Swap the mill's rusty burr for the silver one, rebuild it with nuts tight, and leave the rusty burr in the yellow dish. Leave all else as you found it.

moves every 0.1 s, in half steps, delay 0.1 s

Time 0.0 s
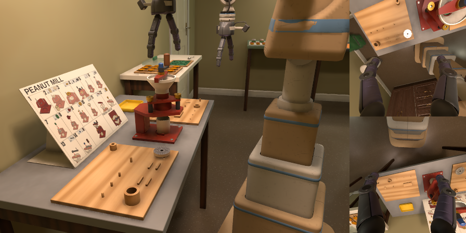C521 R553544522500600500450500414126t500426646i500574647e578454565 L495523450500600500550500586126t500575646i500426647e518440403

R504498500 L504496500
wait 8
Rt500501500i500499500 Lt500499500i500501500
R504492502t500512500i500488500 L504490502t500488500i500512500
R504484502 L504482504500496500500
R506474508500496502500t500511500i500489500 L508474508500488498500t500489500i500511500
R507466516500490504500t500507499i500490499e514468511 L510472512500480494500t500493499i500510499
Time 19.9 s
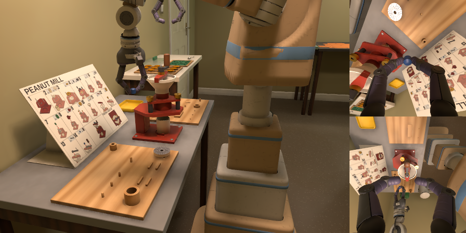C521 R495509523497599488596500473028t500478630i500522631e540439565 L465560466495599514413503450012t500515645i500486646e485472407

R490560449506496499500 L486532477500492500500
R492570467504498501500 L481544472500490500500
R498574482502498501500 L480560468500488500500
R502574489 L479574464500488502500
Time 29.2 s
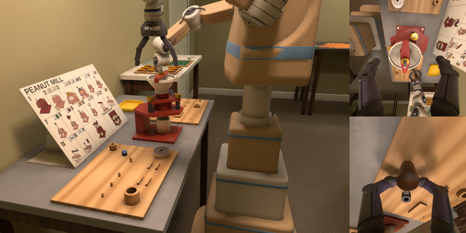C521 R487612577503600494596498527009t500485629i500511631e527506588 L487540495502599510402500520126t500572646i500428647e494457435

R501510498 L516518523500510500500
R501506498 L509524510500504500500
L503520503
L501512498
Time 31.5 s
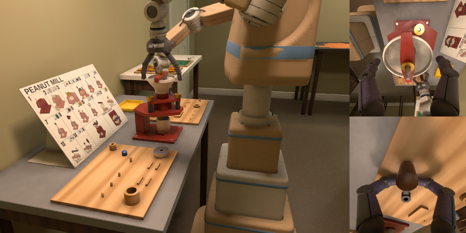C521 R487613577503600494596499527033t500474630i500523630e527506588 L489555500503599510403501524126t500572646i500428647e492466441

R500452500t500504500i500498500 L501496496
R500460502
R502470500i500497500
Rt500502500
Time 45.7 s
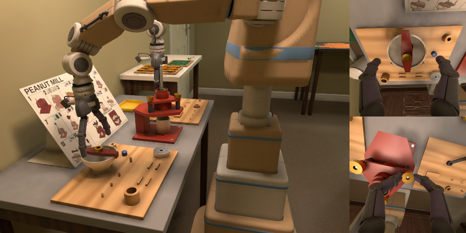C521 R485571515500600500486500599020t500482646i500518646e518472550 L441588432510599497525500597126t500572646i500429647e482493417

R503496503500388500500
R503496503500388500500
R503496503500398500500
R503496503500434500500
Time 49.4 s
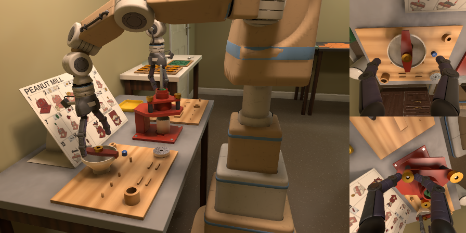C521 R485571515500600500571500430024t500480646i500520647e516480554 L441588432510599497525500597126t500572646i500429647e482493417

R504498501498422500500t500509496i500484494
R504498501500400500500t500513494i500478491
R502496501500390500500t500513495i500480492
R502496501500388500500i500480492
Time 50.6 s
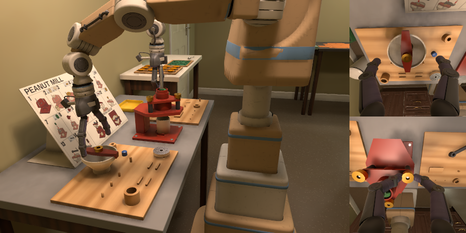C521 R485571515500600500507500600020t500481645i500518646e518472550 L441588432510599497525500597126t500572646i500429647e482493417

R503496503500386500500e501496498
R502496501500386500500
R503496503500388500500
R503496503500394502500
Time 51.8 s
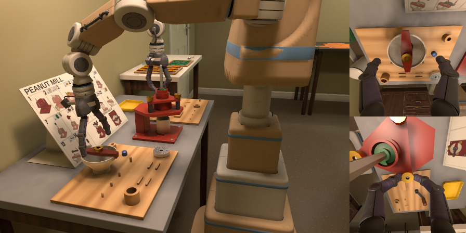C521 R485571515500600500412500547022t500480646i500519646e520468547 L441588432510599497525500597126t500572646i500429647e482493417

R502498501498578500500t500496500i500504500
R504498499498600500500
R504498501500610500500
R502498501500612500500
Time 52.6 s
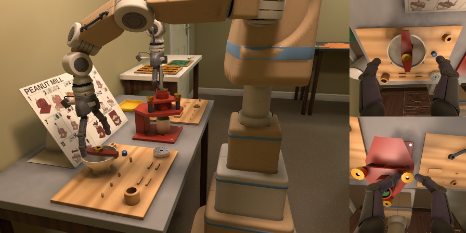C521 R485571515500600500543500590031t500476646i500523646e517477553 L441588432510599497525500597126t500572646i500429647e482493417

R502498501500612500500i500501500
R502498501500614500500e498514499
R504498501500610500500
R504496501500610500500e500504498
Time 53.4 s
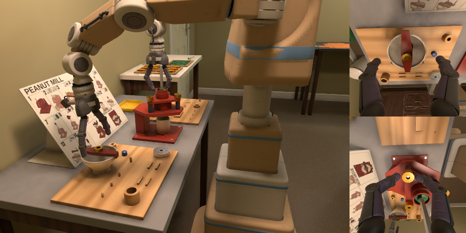C521 R485571515500600500586500449032t500475646i500524646e516481555 L441588432510599497525500597126t500572646i500429647e482493417

R502496501500564500500
R502498501500524500500
hold
hold
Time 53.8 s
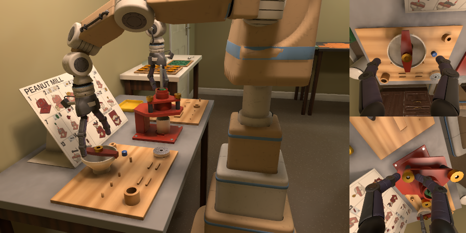C521 R485571515500600500568500426032t500475646i500524646e516481555 L441588432510599497525500597126t500572646i500429647e482493417

Rt500505500i500495500
hold
R504498501500498500500
R505498503500492500500t500505500i500501500
R505496503500474500500t500504499i500493498
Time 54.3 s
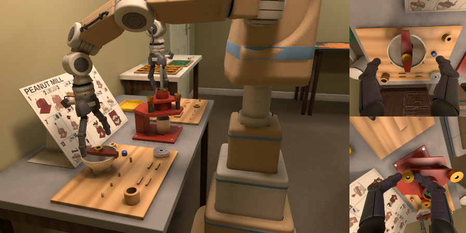C521 R485571515500600500570500428026t500479646i500521647e516481555 L441588432510599497525500597126t500572646i500429647e482493417

R502498501500452500500t500510497i500485495
R504498499500422500500t500513494i500477491
R504496501500400500500i500480492e505472488
R503496503500390500500t500514494i500480492
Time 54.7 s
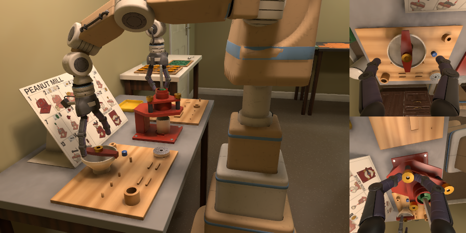C521 R485571515500600500596500474021t500481645i500518646e517477553 L441588432510599497525500597126t500572646i500429647e482493417

R503496503500388500500t500514495
R502496501499388502500
R503496503499388502500
R503496503500388500500e503488489
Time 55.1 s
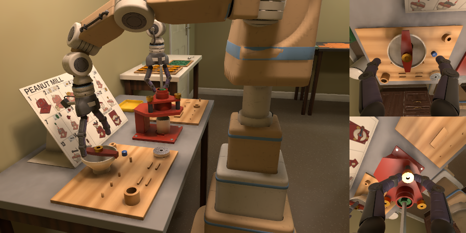C521 R485571515500600500585500553021t500481646i500519646e518472551 L441588432510599497525500597126t500572646i500429647e482493417

R502496501500386500500e501498494
R502496501500390500500e500502498
R503496503500390500500e500502498
R503496503500388502500e499502496
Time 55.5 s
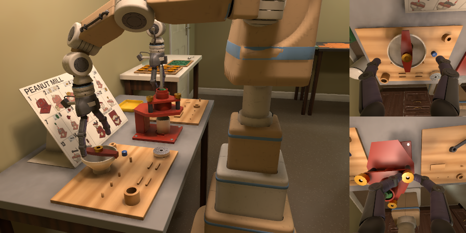C521 R485571515500600500517500599021t500481646i500518646e518471550 L441588432510599497525500597126t500572646i500429647e482493417

R502496501500388502500e498506500
R502496501500388500500
R502496501500390500500
R502496501500390500500
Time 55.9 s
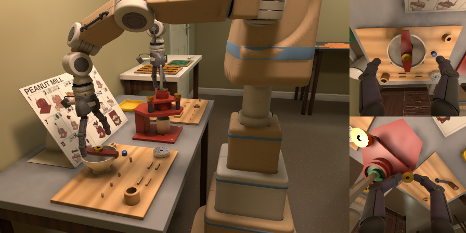C521 R485571515500600500438500579021t500481646i500518646e519470549 L441588432510599497525500597126t500572646i500429647e482493417

R502496501500396500500
R502496501500434500500
hold
R502496501498496500500
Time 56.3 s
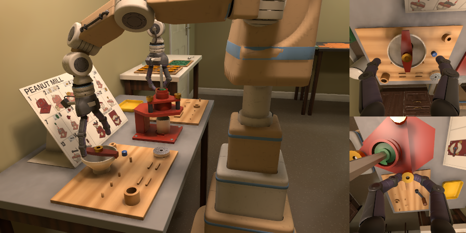C521 R485571515500600500408500540021t500481646i500518646e520467547 L441588432510599497525500597126t500572646i500429647e482493417

hold
hold
R502496501500502500500t500511496i500485495
R502496501500508500500t500504499i500495499
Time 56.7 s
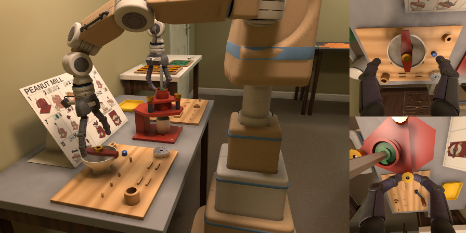C521 R485571515500600500408500540021t500481646i500518646e520467547 L441588432510599497525500597126t500572646i500429647e482493417

R502496501500526500500t500499500i500501500
R502496501500550500500t500497500i500503500
R502498501500578500500t500496500i500504500
R504498501500600500500
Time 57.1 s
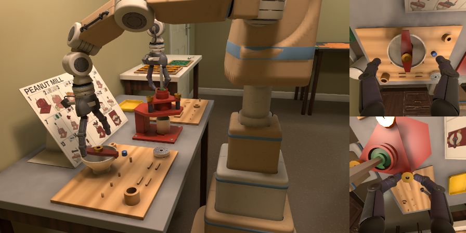C521 R485570515500600500428500569027t500477646i500521646e519469549 L441588432510599497525500597126t500572646i500429647e482493417

R505498503500610500500
R503498503500612500500t500499500
R502498501500612500500i500501500
R504498499500614500500
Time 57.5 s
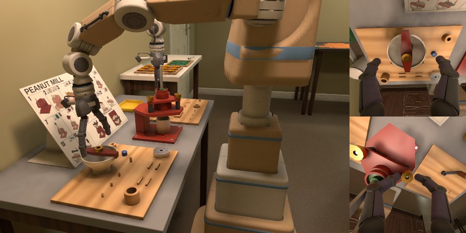C521 R485570516500600499502501600031t500476646i500523646e518474552 L441588432510599497525500597126t500572646i500429647e482493417

R504498501502612500500t500499500
R504498501500614500500i500501500
R504498501500612500500
R502498501500614500500e497518503
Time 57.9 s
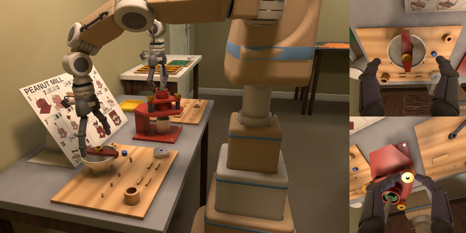C521 R485570515500600500575500566033t500475646i500524647e517479555 L441588432510599497525500597126t500572646i500429647e482493417

R502498501500612500500e499508494
R504498501500612500500e500502498
R504498501500614500500e500502498
R504496501500614500500e499504496
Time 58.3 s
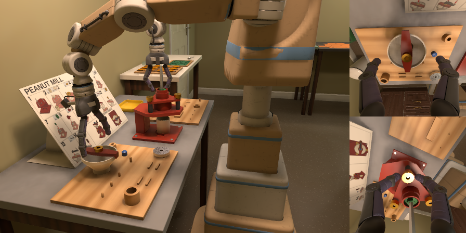C521 R485570515500600500599500488033t500475646i500524647e516480555 L441588432510599497525500597126t500572646i500429647e482493417

R502498501500612500500e499504496
R502498501500604500500e500500498
R504498501500564500500
R504496501500524500500
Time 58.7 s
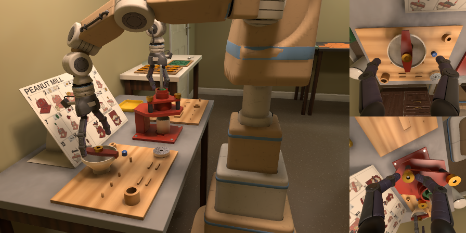C521 R485570515500600500569500428033t500475646i500524647e516480555 L441588432510599497525500597126t500572646i500429647e482493417

hold
hold
R503498503t500505500i500495500
hold
R502498501500498500500t500505500
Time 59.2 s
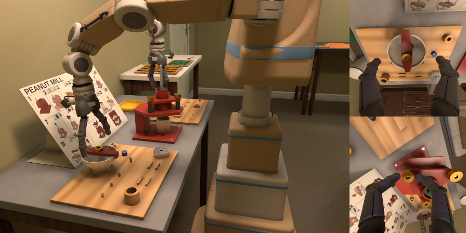C521 R485570516500600500568500427029t500477646i500523647e516480555 L441588432510599497525500597126t500572646i500429647e482493417

R502498501500492500500t500505500i500499500
R504498501500474500500t500503499i500495499
R504498501500452500500t500508497i500487496
R504498501500422500500t500513495i500479492
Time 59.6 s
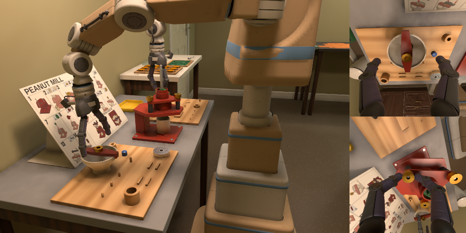C521 R485570516500600500577500437025t500480646i500521647e516479554 L441588432510599497525500597126t500572646i500429647e482493417

R504496501500400500500t500514494i500479491
R502496501498390500500t500515494i500480492e505474488
R502496501498388500500
R504496501500388500500
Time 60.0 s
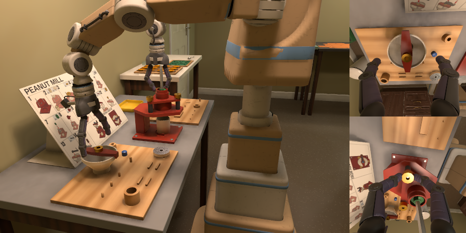C521 R485571516500600500599500514021t500482646i500519646e518474552 L441588432510599497525500597126t500572646i500429647e482493417

R504496501500386500500
R504496501500386500500e504488491
R504496501500388502500e500502498
R504496501500388500500e499506502
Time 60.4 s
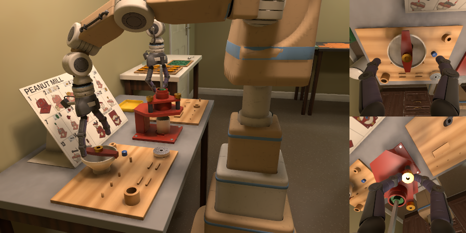C521 R485571515500600500556500583021t500481646i500519646e518471550 L441588432510599497525500597126t500572646i500429647e482493417

R505496503500386500500
R505496503500386500500e500500500
R505496503500386500500
R503496503500388500500e501498496
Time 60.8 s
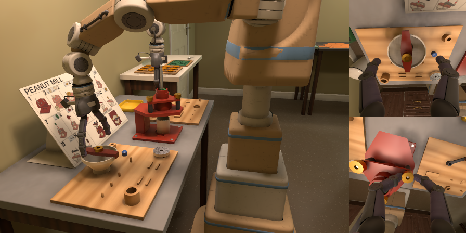C521 R485571515500600500486500599021t500482646i500519646e519471550 L441588432510599497525500597126t500572646i500429647e482493417

R503496503500386500500e500502498
R503496503500388500500
R503496503500394500500
R503496503500434500500
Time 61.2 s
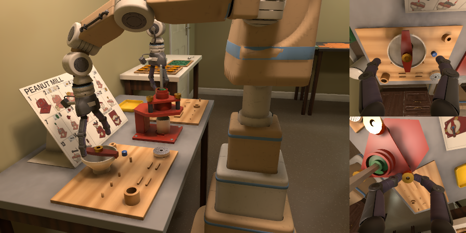C521 R485570515500600500418500557021t500482646i500519646e519469549 L441588432510599497525500597126t500572646i500429647e482493417

hold
hold
hold
Rt500507498i500490497
R503496503500508502500t500501500i500499500
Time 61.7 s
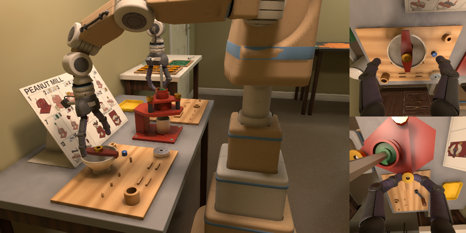C521 R485570515500600500408500539021t500481646i500519646e519468548 L441588432510599497525500597126t500572646i500429647e482493417

R503496503500528502500t500498500i500502500
R503496503500550500500t500496500i500504500
R503498503500578500500
R502498501500600500500
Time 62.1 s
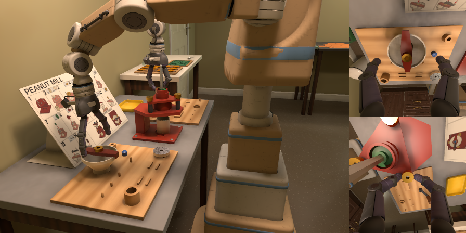C521 R485570516500600500422500562028t500478646i500522646e519470550 L441588432510599497525500597126t500572646i500429647e482493417

R502498501500610500500
R504498499500612500500t500499500i500501500
R504498501500614500500i500501500
R502498501500612500500t500498500
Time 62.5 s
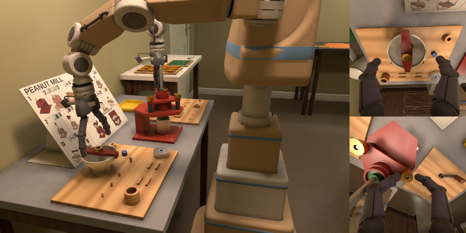C521 R485570515500600500491500600030t500477646i500523646e517475553 L441588432510599497525500597126t500572646i500429647e482493417

R502498501500614500500
R504498501500612500500
R504496501500614502500e497518503
R502496501500612502500i500501500e499508494
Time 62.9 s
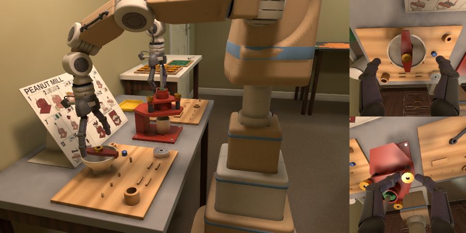C521 R485570516500600500568500573032t500475646i500524646e516480555 L441588432510599497525500597126t500572646i500429647e482493417

R504498501500610500500e499504496
R504498501500614500500e500502498
R502498501500614500500e501498494
R502498501500614500500e500500492
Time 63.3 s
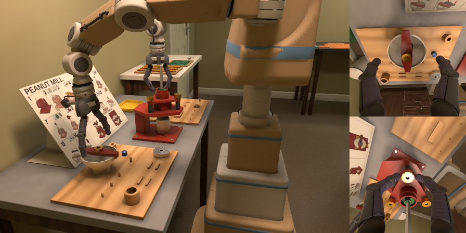C521 R485570515500600500600500499033t500475646i500525647e516480555 L441588432510599497525500597126t500572646i500429647e482493417

R502496501500614500500e499504496
R504496501498606500500e499504496
R505498503500566500500
hold
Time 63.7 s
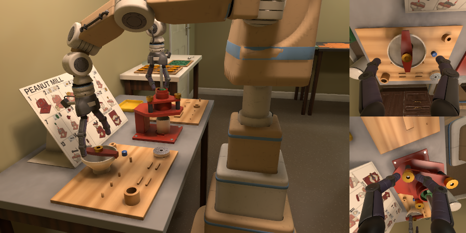C521 R485570515500600500571500429033t500475646i500525647e516480555 L441588432510599497525500597126t500572646i500429647e482493417

hold
R502498501498500500500
hold
R504498501500500500500
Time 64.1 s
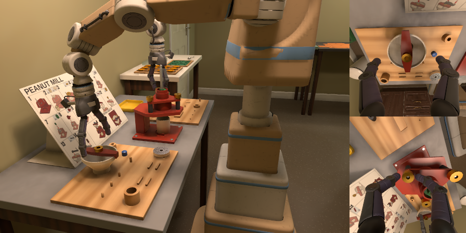C521 R485570516500600500568500426033t500475646i500525647e516480555 L441588432510599497525500597126t500572646i500429647e482493417

R504498501
Rt500505500i500495500
hold
R502498501500498500500t500505500
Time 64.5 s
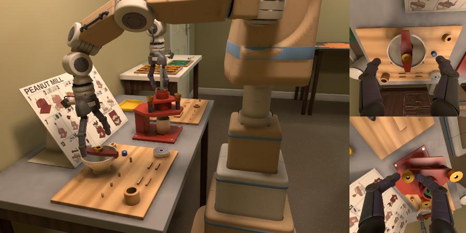C521 R485570515500600500568500426029t500477646i500523647e516480555 L441588432510599497525500597126t500572646i500429647e482493417

Rt500505500i500495500
R502498501500494500500t500502499i500496499
R504498501500474500500t500507497i500488496
R504498501500450500500t500512495i500481492
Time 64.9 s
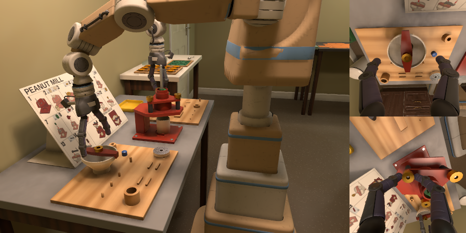C521 R485570515500600500571500430024t500480646i500521647e516480554 L441588432510599497525500597126t500572646i500429647e482493417

R504496501500422500500t500514495i500479492
R502496501500400500500t500514495i500480492
R502496501498392500500
R502496501498388500500
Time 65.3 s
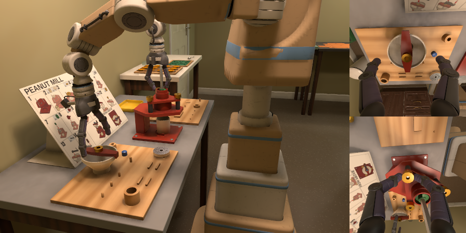C521 R485570515500600500599500484021t500481646i500519646e517476553 L441588432510599497525500597126t500572646i500429647e482493417

R505496503500388500500
R504496501500388502500e508472482
R502496501500388500500e505482488
R503496503500386500500e501496496
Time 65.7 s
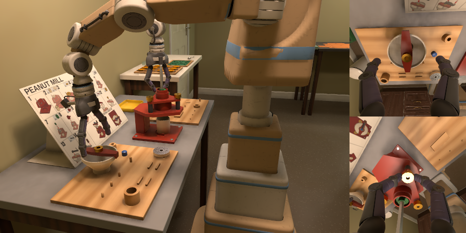C521 R485570515500600500579500562021t500481646i500519646e518471550 L441588432510599497525500597126t500572646i500429647e482493417

R503496503500386500500e500500500
R503496503500388500500e500502498
R502496501500390500500e500502498
R503496503500390500500e500502498
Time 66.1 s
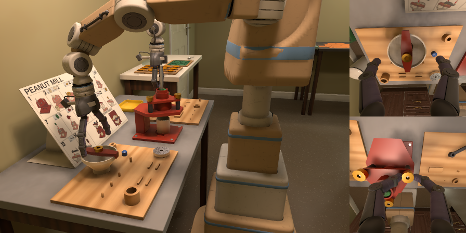C521 R485570515500600500507500600021t500481646i500519646e518471550 L441588432510599497525500597126t500572646i500429647e482493417

R503496503500386500500e500502500
R502496501500388500500
R502496501500390500500
R503496503500396500500
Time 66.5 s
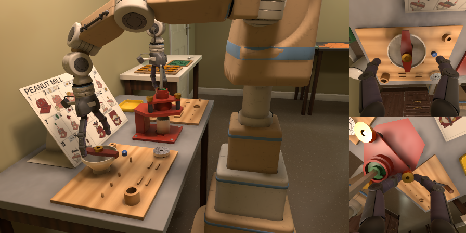C521 R485570515500600500431500572021t500481646i500519646e519469549 L441588432510599497525500597126t500572646i500429647e482493417

R503496503498434500500
hold
R503496503500496500500
hold
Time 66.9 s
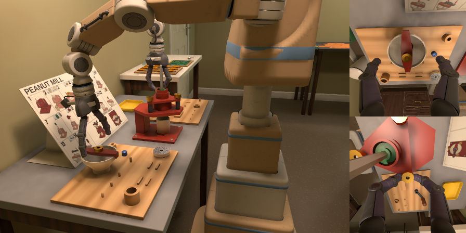C521 R485570515500600500408501539021t500481646i500519646e520467548 L441588432510599497525500597126t500572646i500429647e482493417

hold
R502496501500504502500t500511496i500485495
R502496501500508502500t500504499i500495499
R502496501500526500500t500499500i500501500
